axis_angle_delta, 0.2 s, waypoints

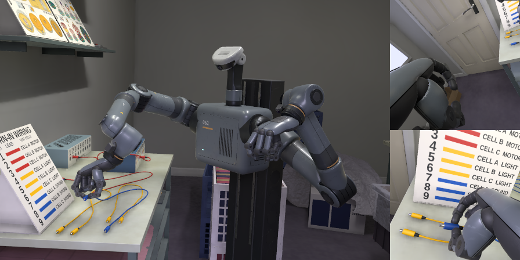R 683 13 893, 27 20 -94, 47 -88 -5, 0, tips 16 35 107, 25 55 109, 6 45 64, -14 43 56. L 393 440 1061, 20 -3 -98, -97 11 -20, 10, tips 18 -28 107, 26 -65 109, 6 -44 75, -13 -40 67. Base. Camera 1229 1117 1307, -65 -74 -16, -75 66 4

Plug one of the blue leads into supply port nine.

right position: -1.6 -5.8 2.5; rotation: 0.01 0.13 -0.99 4.0; gripper: 0.0; thumb: 0.3 0.9 -0.4; index: -0.1 -0.9 -0.5; middle: 0.0 0.0 0.1; ring: 0.0 0.0 0.1
left position: 0.0 -0.1 0.0; rotation: 0.98 -0.08 0.18 0.1; gripper: 1.0; thumb: 0.0 0.0 -0.1; index: 0.0 -0.1 0.0; middle: 0.0 0.0 0.0; ring: 0.0 -0.1 0.0
base: 0.0 0.0 0.0
